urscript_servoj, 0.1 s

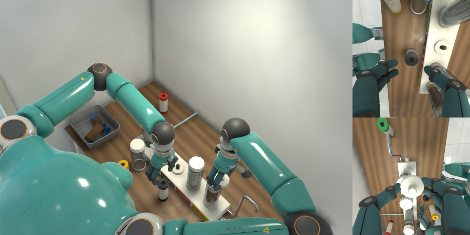R joints 106 84 -86 123 -73 82 72, 374 -249 293, 1 0 -100, -98 20 -1, 39, tips 0 -28 144, 12 28 146, -12 28 146. L joints 98 27 -82 108 -92 81 90, 331 -44 174, 1 1 -100, 98 -19 1, 54, tips 0 36 146, 12 -36 147, -12 -35 147. Torso joints 479. Base. Camera -143 -412 1128, 56 38 -73, 60 -80 4
servoj([1.8519, 1.4581, -1.5019, 2.1498, -1.2817, 1.4327, 1.2505]) # right
rq_move(176) # right
set_thumb([0.000, -0.028, 0.144]) # right
set_index([0.012, 0.028, 0.146]) # right
set_middle([-0.012, 0.028, 0.146]) # right
servoj([1.7143, 0.4735, -1.4384, 1.8915, -1.6065, 1.4223, 1.5787]) # left
rq_move(146) # left
set_thumb([0.000, 0.036, 0.146]) # left
set_index([0.012, -0.036, 0.147]) # left
set_middle([-0.012, -0.035, 0.147]) # left
set_torso([0.479])
set_base([0.000, 0.000, 0.0000])

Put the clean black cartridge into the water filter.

rq_move(207) # right
set_thumb([0.000, 0.013, 0.123]) # right
set_index([0.012, -0.007, 0.132]) # right
set_middle([-0.012, -0.009, 0.130]) # right
servoj([1.7059, 0.4710, -1.4450, 1.8860, -1.6157, 1.4159, 1.5756]) # left
rq_move(142) # left
set_thumb([0.000, 0.038, 0.146]) # left
set_index([0.012, -0.037, 0.147]) # left
set_middle([-0.012, -0.037, 0.147]) # left
set_base([0.000, 0.000, -0.0001])
